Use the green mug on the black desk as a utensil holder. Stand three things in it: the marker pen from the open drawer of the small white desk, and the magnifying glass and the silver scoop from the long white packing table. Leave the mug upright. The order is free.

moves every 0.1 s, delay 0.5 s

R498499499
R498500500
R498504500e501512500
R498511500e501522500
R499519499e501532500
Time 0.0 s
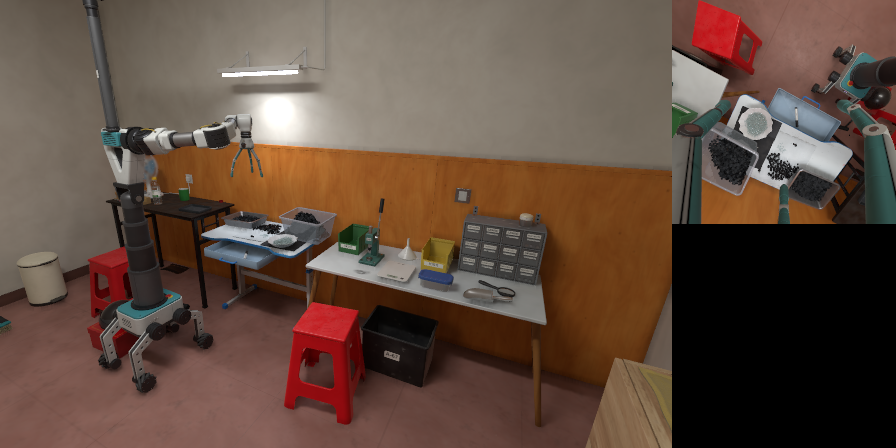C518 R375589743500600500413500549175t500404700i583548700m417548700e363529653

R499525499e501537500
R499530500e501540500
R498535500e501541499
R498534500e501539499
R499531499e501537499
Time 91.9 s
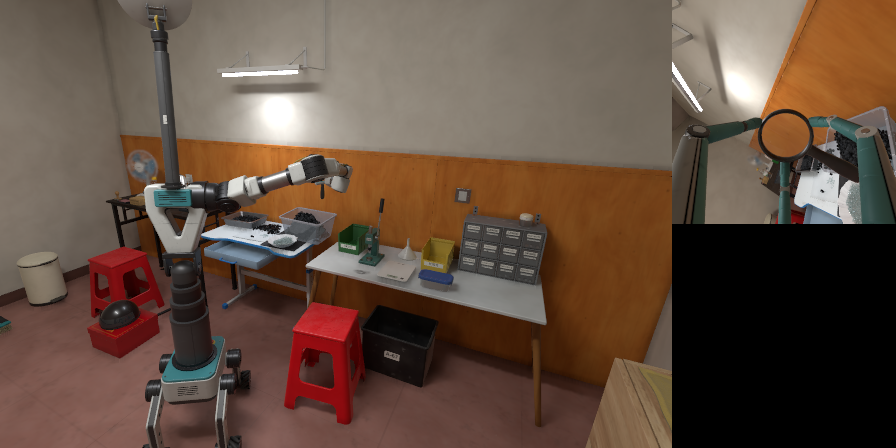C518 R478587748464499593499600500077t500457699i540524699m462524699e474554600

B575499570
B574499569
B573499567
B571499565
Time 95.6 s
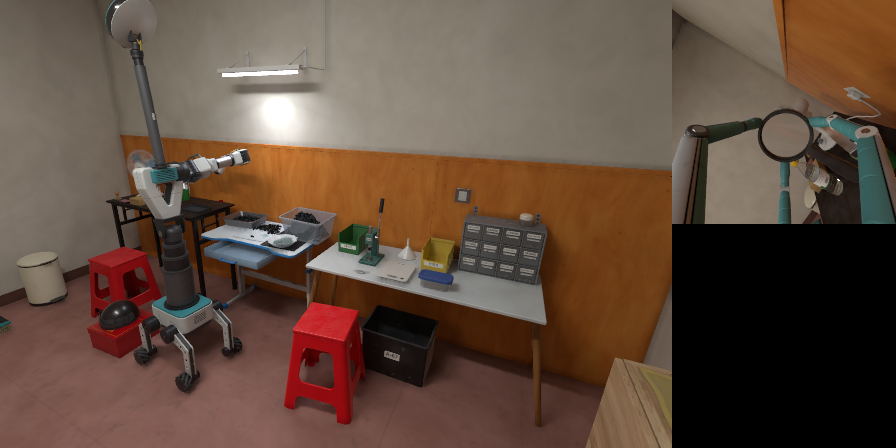C518 R219601926415491552493600505077t500457699i540524699m462524699e342577829

R472512516499512502500e459526509
R484506509
Rt501530494m543480487
Rt501530494
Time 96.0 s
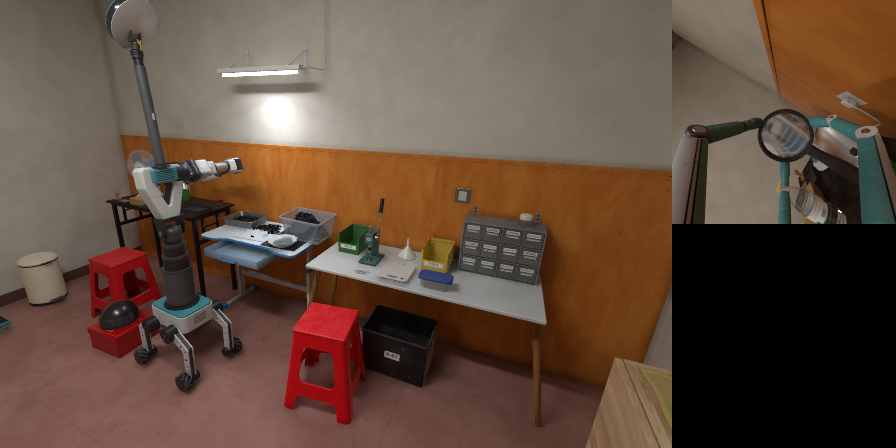C518 R203611937426486566489599509077t500457699i540524699m462524699e326593838

Rt501530494
Rt501530494
Rt501530494
Rt501530494
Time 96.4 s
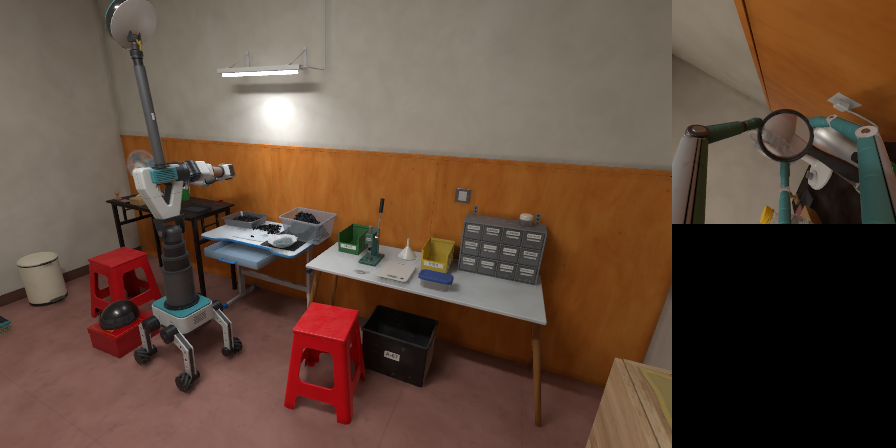C518 R193617944436485576488599509077t500457699i540524699m462524699e312603842

Rt501530494
R501496497t501530494
R501495497t501530494
Rt501530494
Rt501530494
Rt501530494
Rt501530494
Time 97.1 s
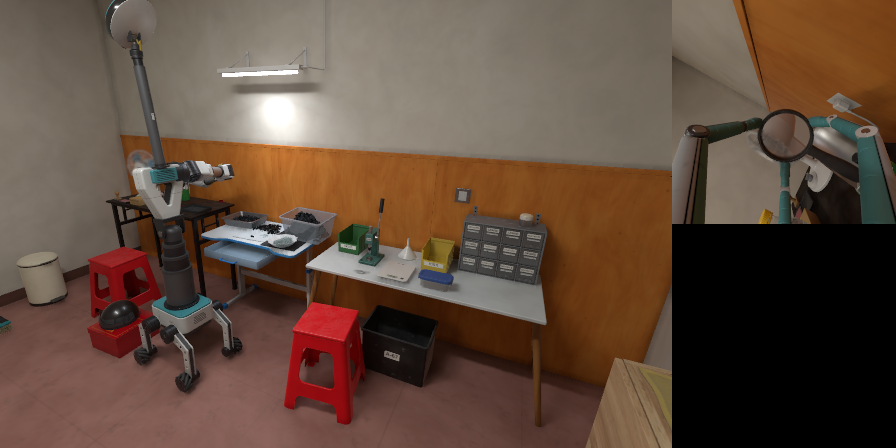C518 R192617945437485576488599509077t500457699i540524699m462524699e311603842

Rt501530494
R500501498t501530494
R500509498500500501500t501530494
R498516498t501530494
R496520497t501530494
R494520496t501530494
R492520495t501530494
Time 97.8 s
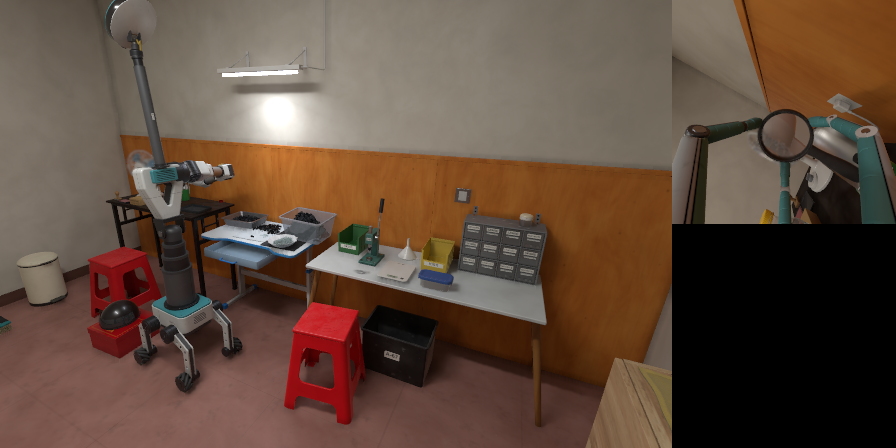C518 R192617945437485576488599509077t500457699i540524699m462524699e311603842

R491521495t501530494
R490523496t501530494m542479487
R492524498t501530494
R493525499t501530494
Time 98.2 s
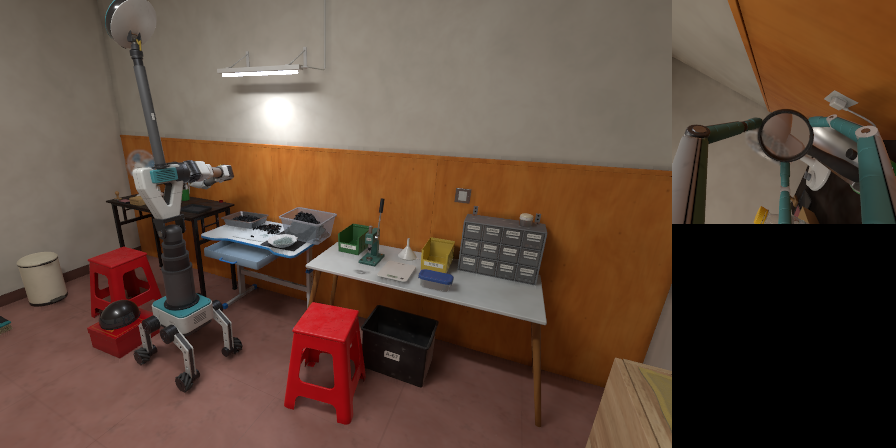C518 R192622945437485576487599509077t500457699i540524699m462524699e310605842

R495520499t501530494i452474483
R497514498t501531494
Rt501533494i451476483m541482488
Rt501535494m540483489
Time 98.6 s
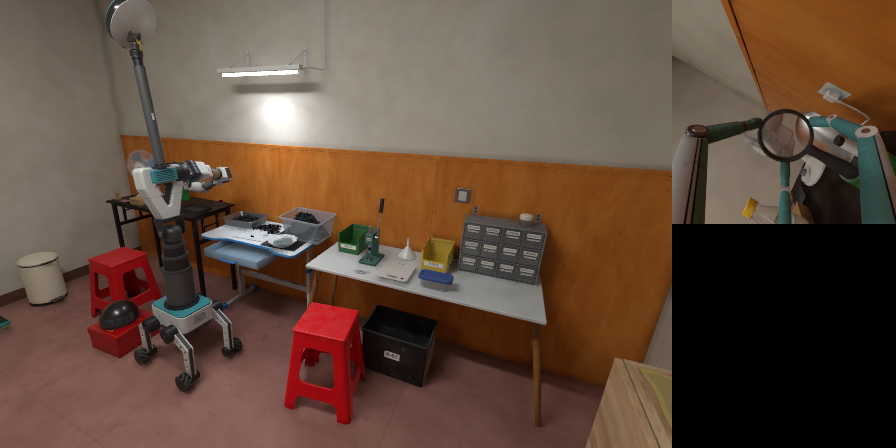C518 R189628944437485576487599509077t500457699i540524699m463524699e306609842

Rt501536493m540484489
Rt501536493
Rt501536493
R499506497t501536493
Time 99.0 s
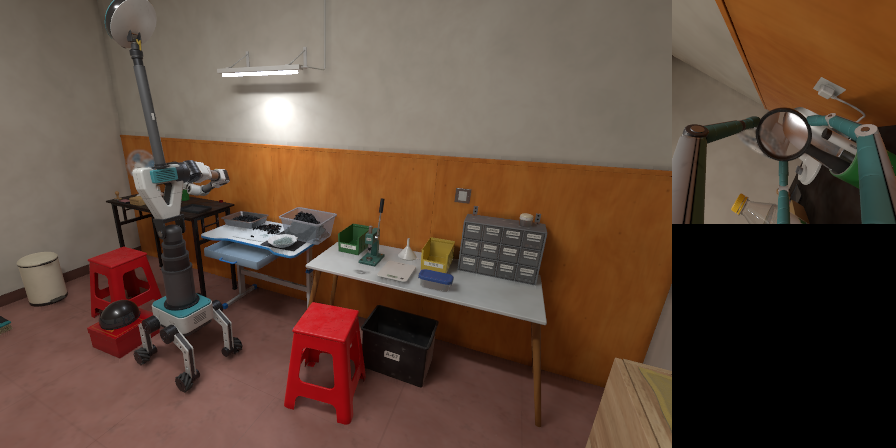C518 R188635944438483576486599510077t500453699i540520698m463520698e301612842

R501500496t501536493
R503494496t501536493
R504490497t501536493i452479484
R504489498t501534493m540482488
